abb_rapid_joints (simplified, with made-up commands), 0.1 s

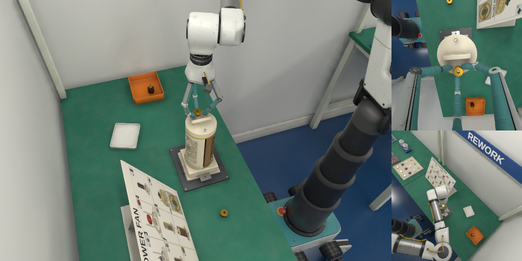R joints 74 55 -85 124 78 -89 103, 478 -205 249, 0 0 -100, 84 -55 -1, 26, tips 0 -19 198, 19 9 200, -15 11 199. Torso joints 534. Base. Camera 701 428 979, -20 -60 -78, -96 29 3
MoveAbsJ [73.8,54.9,-84.6,124.5,77.9,-88.7,102.5], v10, fine, tool0;
g_MoveTo 25.8;
Set_thumb [0.0,-18.8,198.4];
Set_index [18.8,9.0,199.5];
Set_middle [-14.5,11.0,199.1];
Set_torso [534.0];
Set_base [0.0,0.0,0.0];

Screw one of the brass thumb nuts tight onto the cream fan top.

MoveAbsJ [75.1,55.0,-86.1,124.3,78.5,-87.7,67.2], v60, fine, tool0;
g_MoveTo 23.9;
Set_index [17.9,7.5,198.8];
Set_middle [-12.9,10.9,198.8];
Set_base [0.0,0.1,0.0];
